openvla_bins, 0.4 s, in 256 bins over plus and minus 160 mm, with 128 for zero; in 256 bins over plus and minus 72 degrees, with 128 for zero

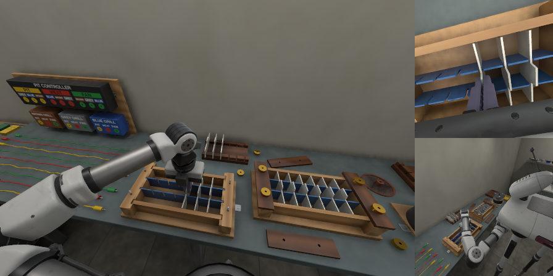R -69 174 542, -1 78 63, 99 11 -13, 2. Base. Camera 1410, 0 -78 -63

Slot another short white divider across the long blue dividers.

128 129 128 128 128 128 42 128 128 128
